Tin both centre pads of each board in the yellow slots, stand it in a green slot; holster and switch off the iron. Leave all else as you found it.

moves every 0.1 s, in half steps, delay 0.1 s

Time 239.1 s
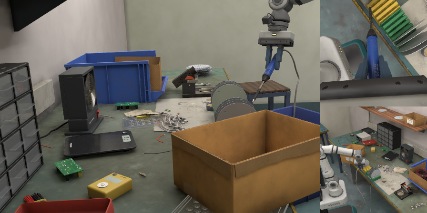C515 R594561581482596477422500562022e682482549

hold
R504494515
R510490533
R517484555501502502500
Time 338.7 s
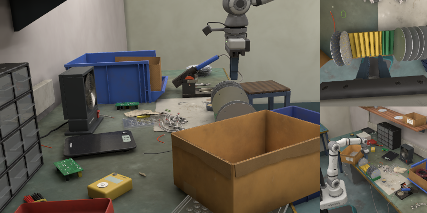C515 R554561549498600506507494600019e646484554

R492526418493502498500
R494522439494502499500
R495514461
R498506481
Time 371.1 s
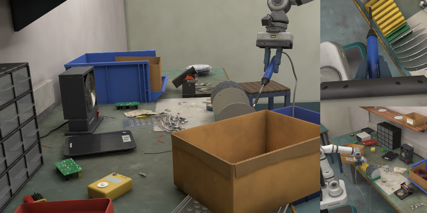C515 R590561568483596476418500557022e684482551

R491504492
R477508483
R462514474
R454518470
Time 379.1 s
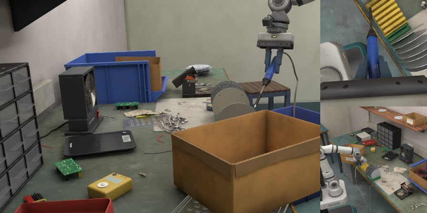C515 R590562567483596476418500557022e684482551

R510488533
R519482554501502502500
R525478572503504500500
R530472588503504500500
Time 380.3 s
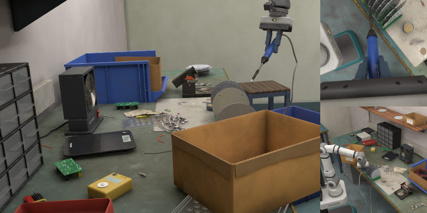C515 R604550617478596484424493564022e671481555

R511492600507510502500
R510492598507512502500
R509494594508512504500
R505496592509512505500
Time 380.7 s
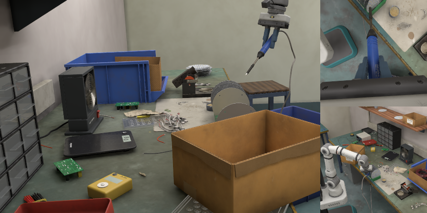C515 R606549636475596489428490569022e666481562

R503496589511514504500
R500498586511516504500
R495500582511516504500
R490502579512518506500
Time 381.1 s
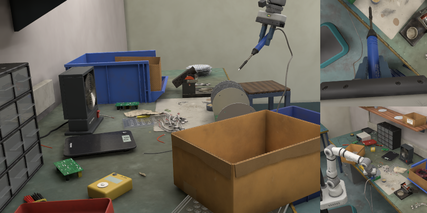C515 R607548655471596498436482575022e662482572

R487504575512518506500
R485504572513520507500
R484508571513520507500
R480508569513520507500
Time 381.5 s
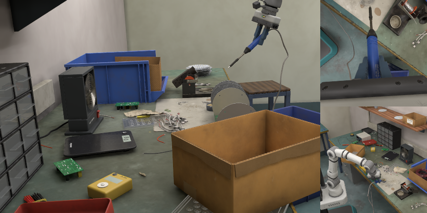C515 R604549674467594512450472581022e658485582

R480510569512520506500
R477510568512520506500
R476510567513520507500
R476512567513520507500
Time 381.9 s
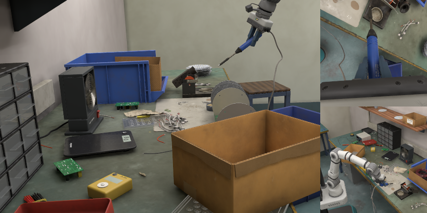C515 R599552688466590525463462585022e655487590

R474512568515520506500
R471514563513518507500
R466516557512516506500
R463522544508512504500
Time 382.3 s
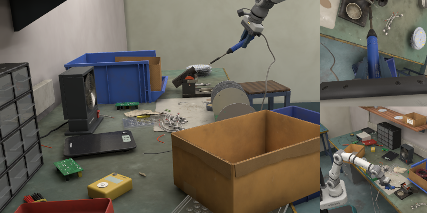C515 R594554701465586537476453585022e652490595

R462524529505508504500
R467522516
R472518506502502499500
R484510502
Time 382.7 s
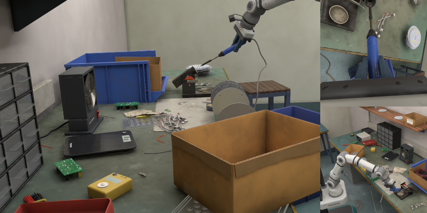C515 R585560708466584543483449585022e646494602

R494502499500500500500
hold
hold
hold
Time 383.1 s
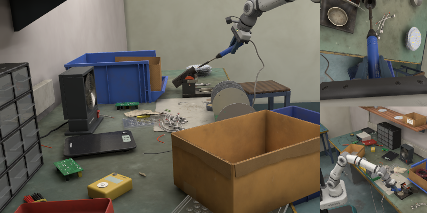C515 R584561709467584544483449584022e645495602

hold
hold
hold
hold
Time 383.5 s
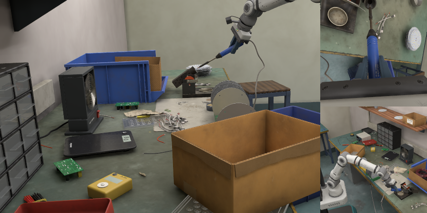C515 R584561708467584544483449584022e645495602

hold
hold
hold
hold
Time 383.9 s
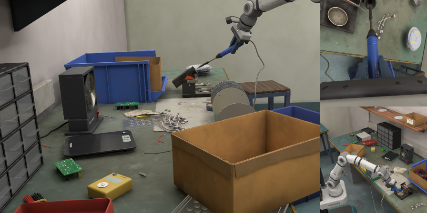C515 R584561708467584544483449584022e645495602

R488506501
R475514504
R458522505
R448526508
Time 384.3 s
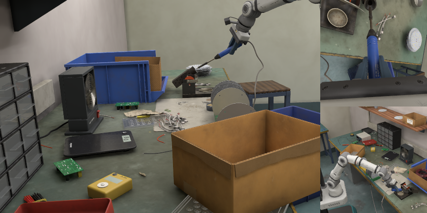C515 R580563709467584543483449585022e643497604

R442530507
R441532508
R442530507
R444528506
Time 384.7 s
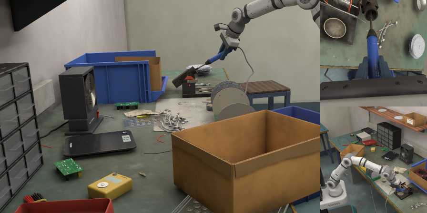C515 R568569711467584543483449585022e635503609

R451524505
R462518504
R475512504
R481508502
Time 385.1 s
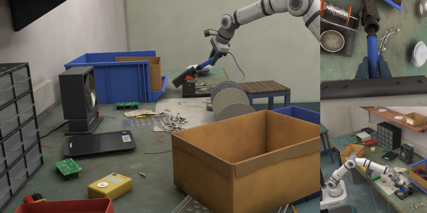C515 R559574712467584543483449585022e630507611

R486506501
R488504501
hold
R497502500501500502518
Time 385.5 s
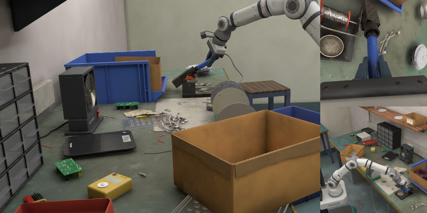C515 R556576712467584543483449585022e628509613

R502500499
hold
hold
hold
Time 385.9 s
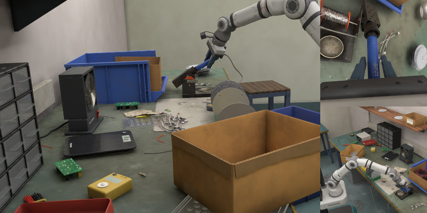C515 R555576712466583544483449584039e628509612

hold
hold
hold
hold
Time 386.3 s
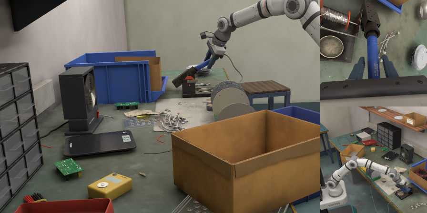C515 R555576712466583544483449584040e628509612

hold
hold
hold
hold
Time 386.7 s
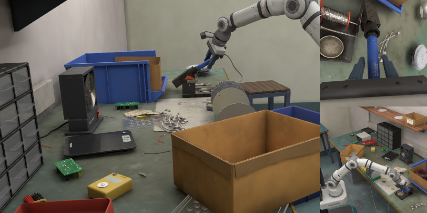C515 R555576712466583544483449584040e628509612

R505486494
R512470486
R519452475
R523442464499500498479
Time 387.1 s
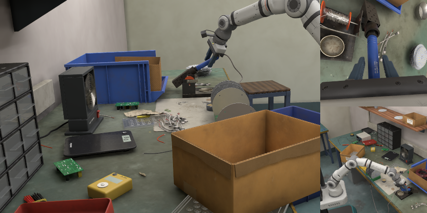C515 R556573711466583544483449584040e629507611

R521442446496502498500
R517452427496504498500
R507472411495504496500
R500488399491504495500
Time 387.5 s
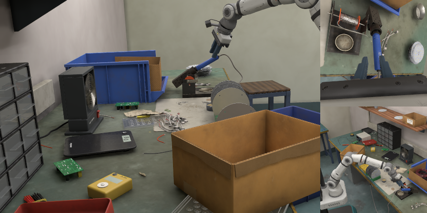C515 R561562700468584543484450585021e635498601

R495498392489506496500
R494498391489506496500
R495498392491506495500
R495500392491506495500
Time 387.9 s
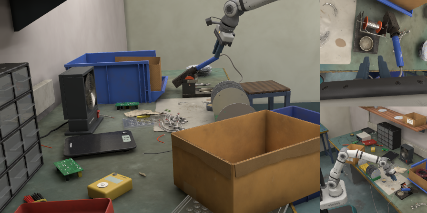C515 R560560674472588538486457589019e640489585

R494500391491506495500
R494500391488506494500
R495500392488506494500
R495500392489506496500
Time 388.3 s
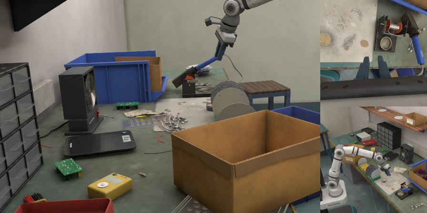C515 R559560654477591534489463592019e643486577

R494500391491506495500
R492500392491506495500
R492500392489506496500
R495500392489506496500
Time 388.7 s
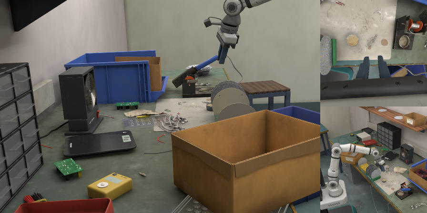C515 R558560630482594529492469595019e647484569

R495498392489506496500
R494500391489506493500
R494498391489506493500
R494500391489506496500
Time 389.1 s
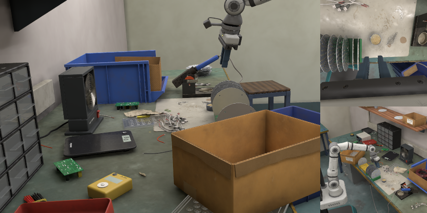C515 R557560604488597522496477597019e650483562

R494500391489506496500
R494500391489506496500
R491498391489506496500
R494498391489506496500
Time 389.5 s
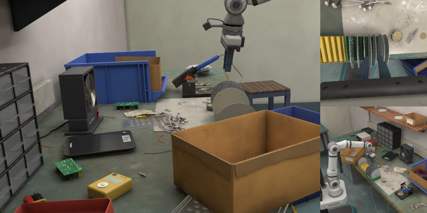C515 R555560581492598516500484599019e650483559

R494500391488506494500
R492500392488506494500
R491502391489506496500
R493506389492506496500
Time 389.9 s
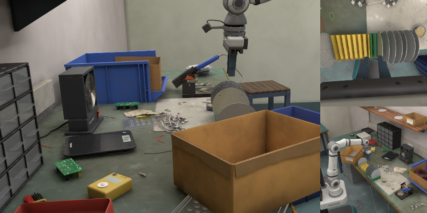C515 R554560557496600509505491600019e647483555

R492514392492506496500
R490522396492504496500
R492524408492504496500
R494524421
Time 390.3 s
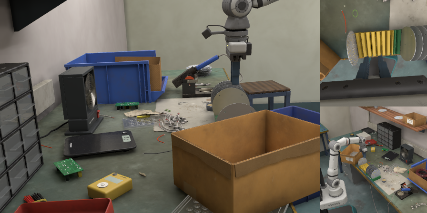C515 R553563537499600505508495600019e642485551

R494520444494502499500
R496514462
R499506483
hold
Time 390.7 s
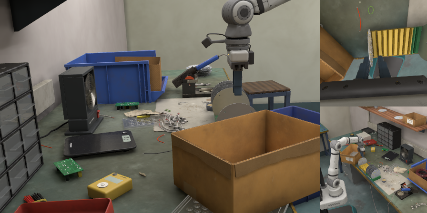C515 R552567524500600501510499600019e638486547

R500500500
R498500501
hold
hold
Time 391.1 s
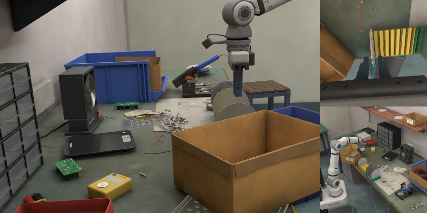C515 R551567523500600501510499600019e638486547

hold
hold
hold
hold
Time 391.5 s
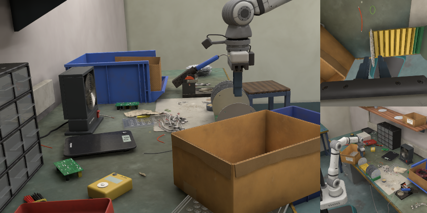C515 R551567523500600501510499600019e638486547

hold
hold
hold
hold
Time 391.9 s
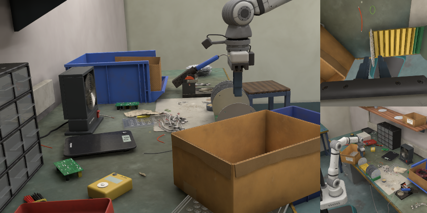C515 R551567523500600501510499600019e638486547

R502514499
R500528497
R500532497
R500532500
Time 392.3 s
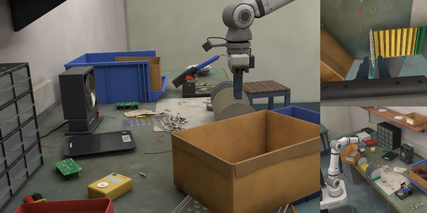C515 R552570523500600501510499600019e637486547

R501530502
R500528500500500500493
R501520502
R500512503
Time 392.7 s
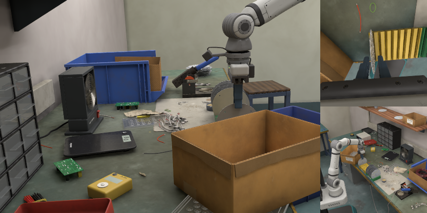C515 R552577523500600501510499600019e635487546

hold
hold
R500500500500500500488
hold
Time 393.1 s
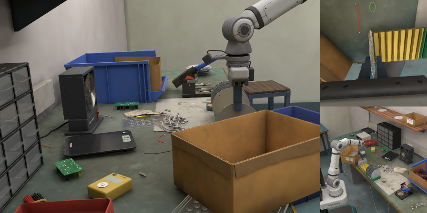C515 R552578524500600501510499600008e635487547

hold
hold
hold
hold
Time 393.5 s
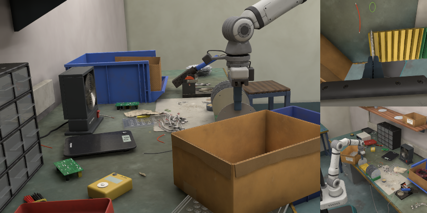C515 R551578523500600501510499600001e635487547

hold
hold
hold
R500484500
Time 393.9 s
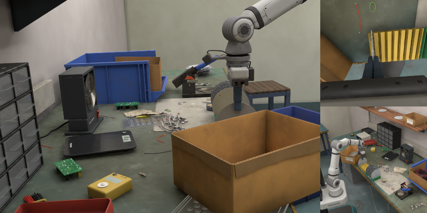C515 R551578523500600501510499600001e635487547

R500466500
R501448502
R502442506
R504454532
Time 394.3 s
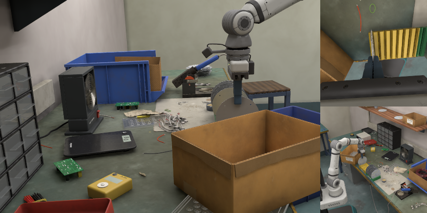C515 R552572524500600501510499600001e637487547

R506472561
R507486588
R508494602
R510498608
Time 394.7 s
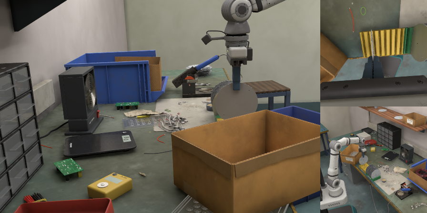C515 R553565535500600501510499600001e641485551

R510498608
R510500598
R509502584
R506510556
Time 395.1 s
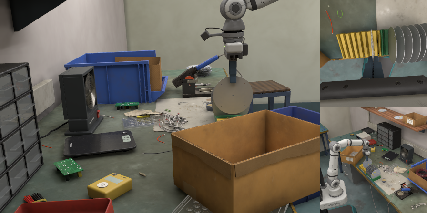C515 R555565560500600501510499600001e645484557

R502518529
R500514510
hold
hold
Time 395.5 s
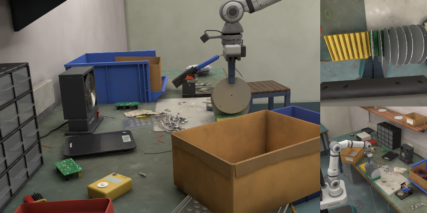C515 R556568566500600501509499600001e645484558

R500500500
hold
hold
hold
